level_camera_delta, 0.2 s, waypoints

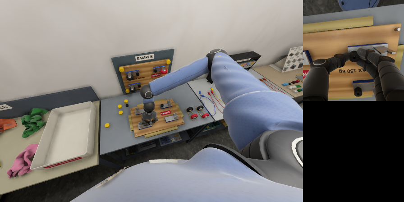R -18 802 383, 0 100 0, -99 0 -11, 16, tips 0 -21 176, 15 18 177, -15 18 178. Camera 866, 0 79 61, 100 0 0

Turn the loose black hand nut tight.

R500500499500547500485t500516493i500489495m500488496
